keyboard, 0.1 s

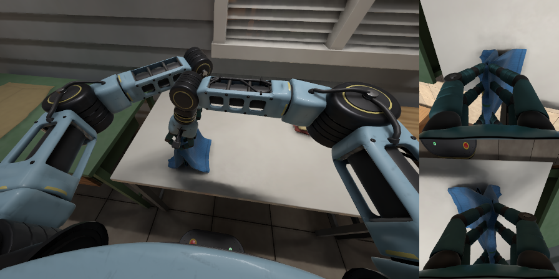R -99 397 293, -23 97 6, -96 -24 13, 2, tips 18 -4 130, 19 14 131, -19 12 131, -19 -6 131. L -83 397 424, -23 97 5, 96 23 -12, 1, tips 18 6 130, 19 -12 131, -19 -11 131, -19 8 131. Base. Head 8 52. Camera 579, 0 79 61, 100 0 0

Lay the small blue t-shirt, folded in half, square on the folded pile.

R> a9 r8 w1 j1 x2 L> a9 r8 w1 j1 x1
